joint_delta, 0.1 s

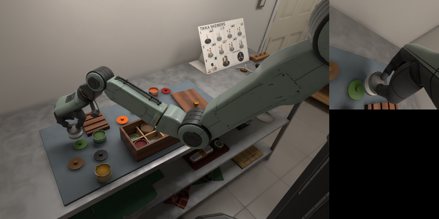R joints 2 28 82 11 -70 -31, 770 18 108, 13 -14 -98, 90 43 6, 2, tips 21 41 146, 22 71 147, 8 52 82, -13 49 73. Torso joints 736. Base. Camera 255 468 704, 24 -73 -64, -94 -35 5

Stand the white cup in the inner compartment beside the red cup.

R525448610518429480516t499489502i498511502m500501500r500501500 B500500500
